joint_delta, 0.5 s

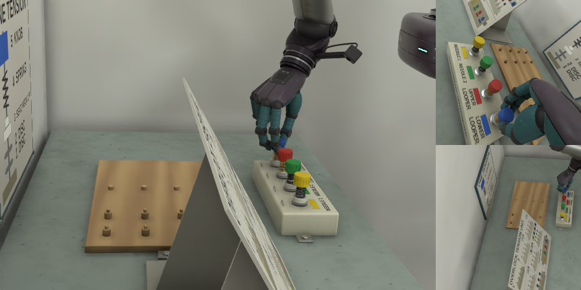R joints -8 69 -42 129 -67 -76 10, 348 -59 74, 0 0 -100, 68 73 0, 16, tips 12 31 124, 24 61 125, 6 62 125, -10 43 56, -22 42 51. Torso joints 841. Base. Camera 511 1062 423, -4 -95 -30, -100 3 5

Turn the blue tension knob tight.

R499500501502503501501513t501492500i500509500m500508500r500499501l501499501 B500500500
